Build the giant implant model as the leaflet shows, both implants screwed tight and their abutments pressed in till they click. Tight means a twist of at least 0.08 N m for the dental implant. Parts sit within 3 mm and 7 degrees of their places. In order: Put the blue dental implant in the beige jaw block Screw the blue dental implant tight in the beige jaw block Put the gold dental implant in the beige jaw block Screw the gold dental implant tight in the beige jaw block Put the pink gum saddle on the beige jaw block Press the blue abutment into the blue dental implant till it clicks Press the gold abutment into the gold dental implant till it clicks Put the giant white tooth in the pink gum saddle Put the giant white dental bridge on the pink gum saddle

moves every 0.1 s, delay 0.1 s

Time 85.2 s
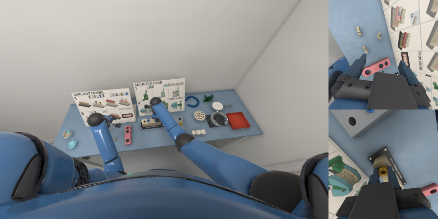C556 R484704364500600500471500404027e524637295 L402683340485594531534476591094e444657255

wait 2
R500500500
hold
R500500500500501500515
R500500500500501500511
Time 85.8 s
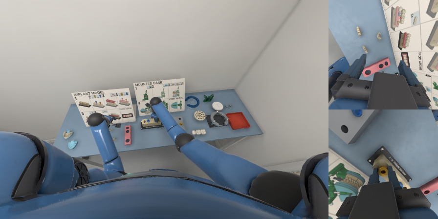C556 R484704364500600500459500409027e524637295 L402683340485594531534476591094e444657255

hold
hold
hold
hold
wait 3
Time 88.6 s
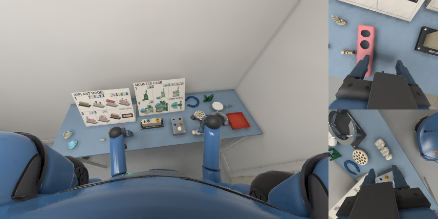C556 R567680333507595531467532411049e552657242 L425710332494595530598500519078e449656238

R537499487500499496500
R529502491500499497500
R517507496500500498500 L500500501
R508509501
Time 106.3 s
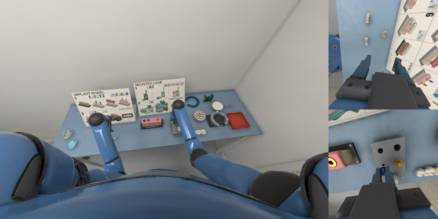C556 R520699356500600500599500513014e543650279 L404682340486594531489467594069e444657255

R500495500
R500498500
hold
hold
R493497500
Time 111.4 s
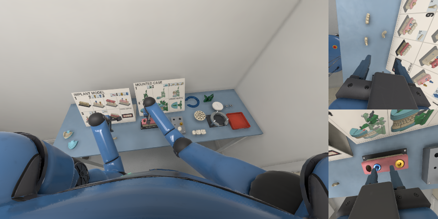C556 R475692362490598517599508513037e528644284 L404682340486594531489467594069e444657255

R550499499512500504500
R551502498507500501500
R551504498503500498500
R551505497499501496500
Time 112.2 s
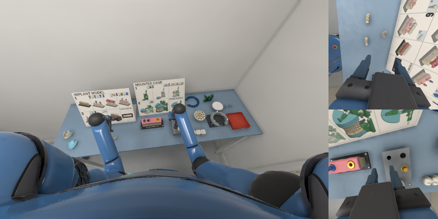C556 R517695360491597523599506514036e545653272 L404682340486594531489467594069e444657255

R533510495485500494500
R522512497489500496500
R511512498
R503509499499500499500
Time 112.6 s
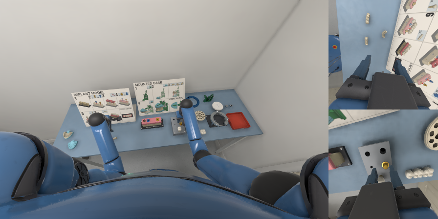C556 R532699357499600501599501513036e547650278 L404682340486594531489467594069e444657255

hold
R500501499
hold
hold
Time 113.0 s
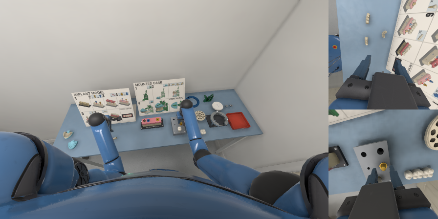C556 R533702357500600501599500513036e547650279 L404682340486594531489467594069e444657255

R500504500
R500509500
R500512500
R500512499
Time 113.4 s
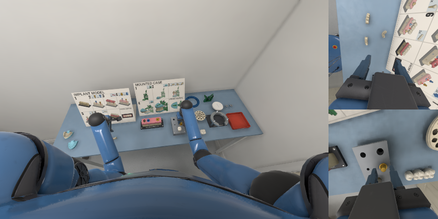C556 R533704357500600500599500513036e547650278 L404682340486594531489467594069e444657255

R500510499
R500506500
hold
R500500500
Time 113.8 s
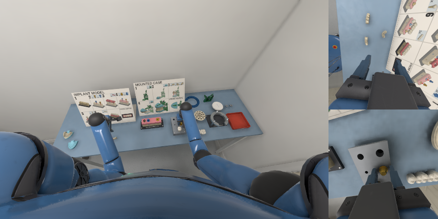C556 R533708357500600500599500513036e547651278 L404682340486594531489467594069e444657255

R500500500500500500464
hold
hold
hold
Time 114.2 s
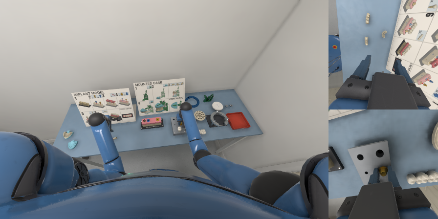C556 R533708357500600500599500513020e547651278 L404682340486594531489467594069e444657255

hold
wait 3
R500492500
R500484500
R500479500
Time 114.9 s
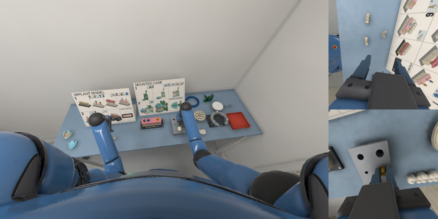C556 R533706357500600501599500513018e547651278 L404682340486594531489467594069e444657255

R500478499
R500482500
R500489500
R500495500
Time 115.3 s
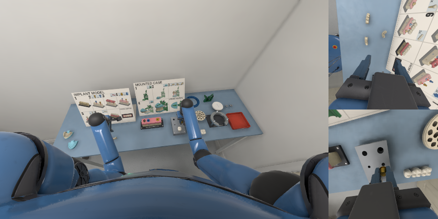C556 R533698357500600501599500513018e547650279 L404682340486594531489467594069e444657255

R500498500
hold
hold
R494497500
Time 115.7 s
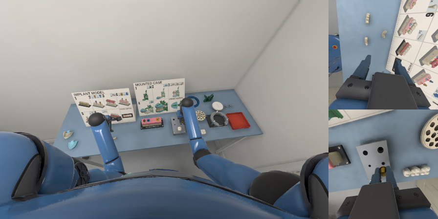C556 R533697357500600500599500513018e547650279 L404682340486594531489467594069e444657255

R485495502
R473496504
R462498505
R455498506
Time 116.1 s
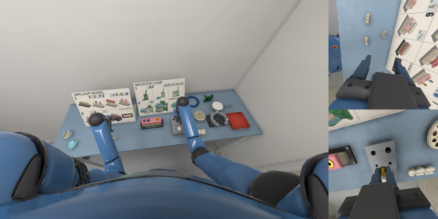C556 R524696358500600500599500513018e544649281 L404682340486594531489467594069e444657255

R452498507
R452498507
R453498506
R456498506
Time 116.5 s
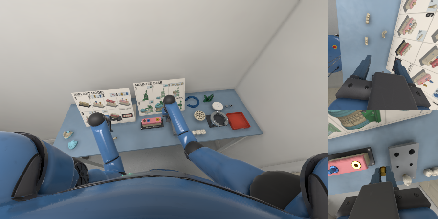C556 R501695362500600500599500513018e533643289 L404682340486594531489467594069e444657255

R460499505
R467500504
R474501503
R485504502
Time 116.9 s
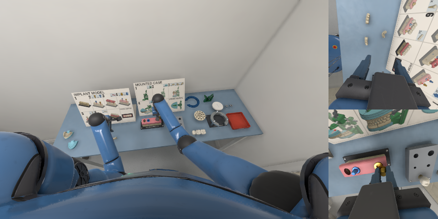C556 R486695363500600500599500513018e525638294 L404682340486594531489467594069e444657255

R494506501
hold
R500501500
hold
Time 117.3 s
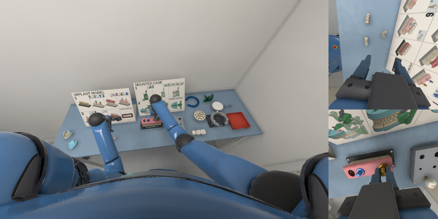C556 R484697364500600500599500513018e524637294 L404682340486594531489467594069e444657255

hold
hold
R501501500
R501502499
R501504499
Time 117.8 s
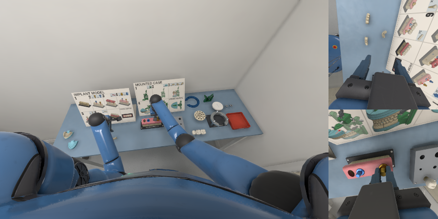C556 R484698364500600500599500513018e525637294 L404682340486594531489467594069e444657255

R500505500
R500505500
R500505500
R500505500
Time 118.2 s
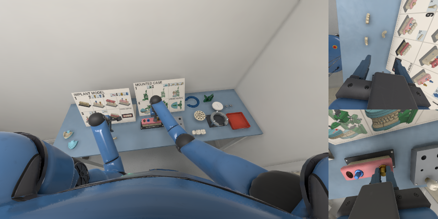C556 R484700364500600500599500513018e525637295 L404682340486594531489467594069e444657255

R500505500
R500504500
hold
hold
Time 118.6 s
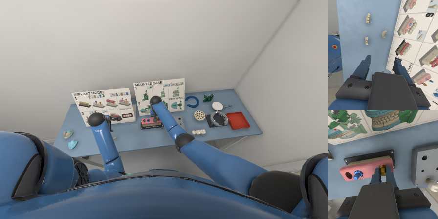C556 R484701364500600501599500513018e524637295 L404682340486594531489467594069e444657255

R500502500
R501500500499500500518
hold
R500499500
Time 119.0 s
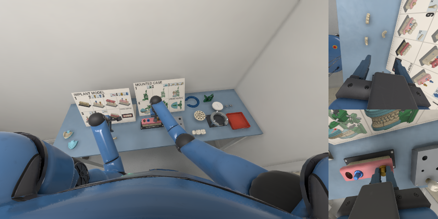C556 R484701364500600500599500513018e525637295 L404682340486594531489467594069e444657255

hold
hold
hold
R500500500
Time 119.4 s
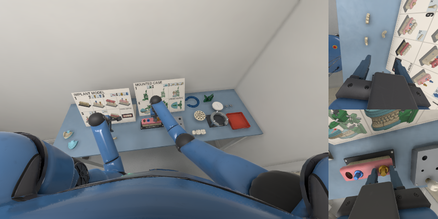C556 R484701364500600500599500513036e524637295 L404682340486594531489467594069e444657255

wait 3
R501491500
R502483500502502500505
R509481498506509503500
R517484495510516507510
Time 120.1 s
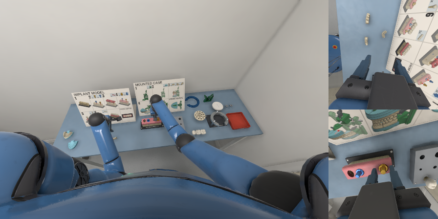C556 R485696364499600502600501510038e527640292 L404682340486594531489467594069e444657255

R524488492512522510500
R527492491511525512503
R529495490508527514500
R531497490503528514500
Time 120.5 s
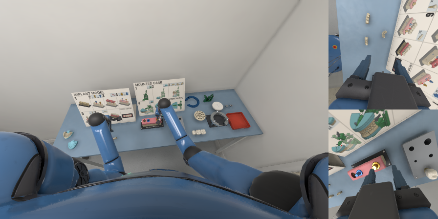C556 R495691361487597521596517478049e539650276 L404682340486594531489467594069e444657255

R532499488497529513500
R533500487493529512500
R533501486489528511500
R533501485486527510504
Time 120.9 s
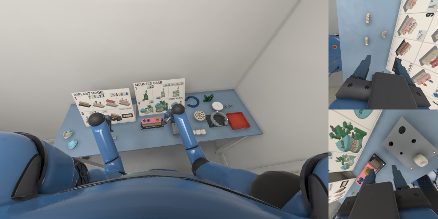C556 R510690355478595523572531438049e547654267 L404682340486594531489467594069e444657255

R533502484484527509500
R531501485483526508500
R529501486482524506500
R526502487482521505497
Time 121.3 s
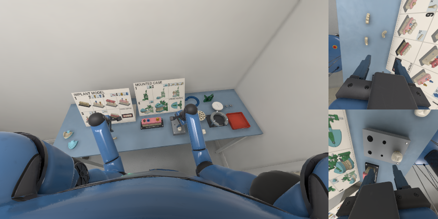C556 R524691349472595510537520409053e550654267 L404682340486594531489467594069e444657255

R520504489485517503500
R514506492488513502500
R506508495493507501500
R500508497
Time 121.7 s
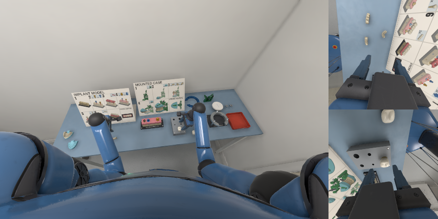C556 R532693344468595497513501401050e552654268 L404682340486594531489467594069e444657255

R498505498
R499501500500500500500
hold
hold
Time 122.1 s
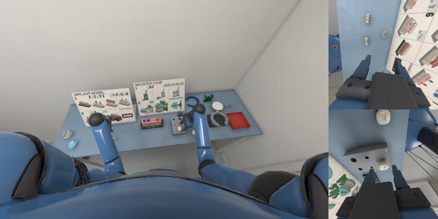C556 R531695344468595496513500401050e552654268 L404682340486594531489467594069e444657255

hold
hold
R498506499
R496513499
R495517499
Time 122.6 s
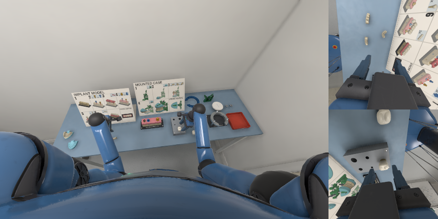C556 R531697344468595496513500401050e552654267 L404682340486594531489467594069e444657255

R494517499
R495514499
R497510499
R499506500
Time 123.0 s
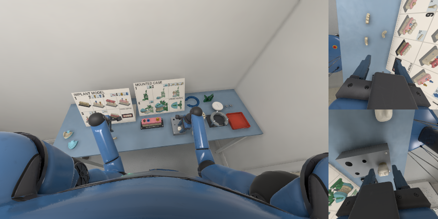C556 R529703343468595496513500401050e552654266 L404682340486594531489467594069e444657255

hold
hold
R500499500500500500460
R500500499500499500460
R500500500500500500460
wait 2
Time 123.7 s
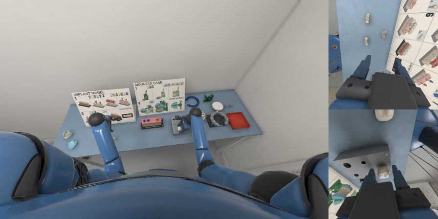C556 R528704343468595496513500401050e552654266 L404682340486594531489467594069e444657255

R500499499500500500462
hold
R500500500
hold
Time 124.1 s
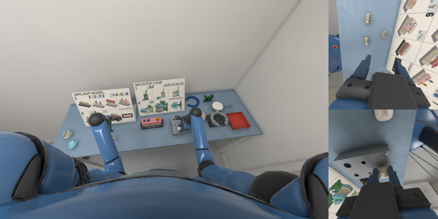C556 R528704343468595496513500401030e552655266 L404682340486594531489467594069e444657255

hold
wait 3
R500490500
R500480500
R500474500
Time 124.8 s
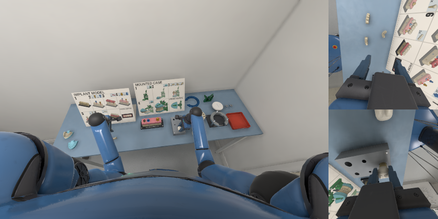C556 R528700344468595496513500401030e552654267 L404682340486594531489467594069e444657255

R500473499
R500478500
R499486500
R499494500
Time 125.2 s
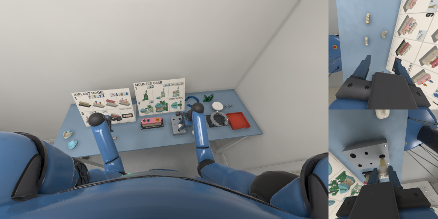C556 R528691343468595496513500401030e552654268 L404682340486594531489467594069e444657255

R500498500
hold
hold
R492498501
R483495504
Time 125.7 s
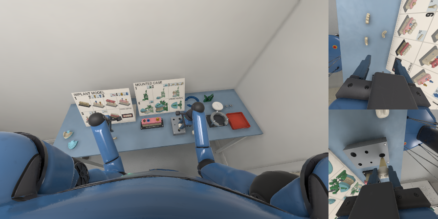C556 R528690344468595496513500401030e551654269 L404682340486594531489467594069e444657255

R472492507
R462490509
R456488511
R454487511
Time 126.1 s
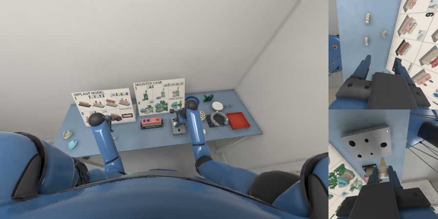C556 R514687347468595496513500401030e546652275 L404682340486594531489467594069e444657255

R454487511
R454487511
R454487511
R454489511
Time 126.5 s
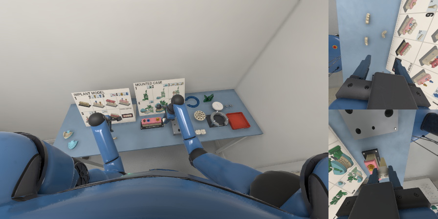C556 R494681352468595496513500401030e538647284 L404682340486594531489467594069e444657255

R453492511
R452496511
R452498511
R454501511
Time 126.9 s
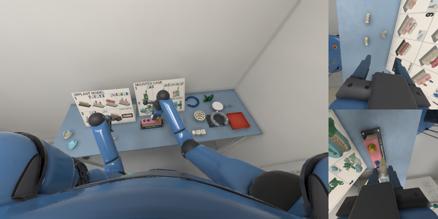C556 R473679357468595495513499401030e527640292 L404682340486594531489467594069e444657255

R463511509
R474521506
R487526503
R497526502
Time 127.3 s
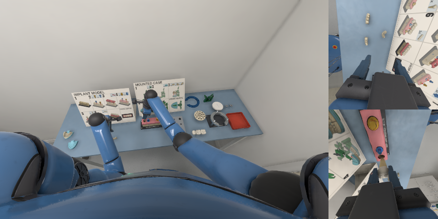C556 R458685360468595495513499401030e520634296 L404682340486594531489467594069e444657255

R502523500
R502519500
R501514500
R500510500
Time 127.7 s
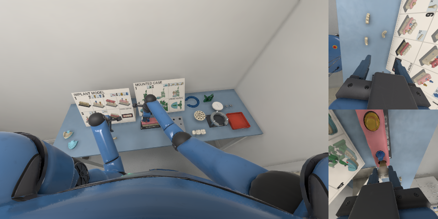C556 R457695360468595496513500401030e520634296 L404682340486594531489467594069e444657255

R500505500
hold
hold
hold
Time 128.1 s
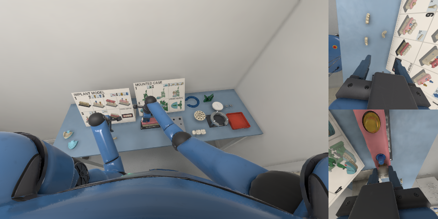C556 R458697360468595496513500401030e520634296 L404682340486594531489467594069e444657255

R500501500
R500502500
R500503500
R501504499
R501504499
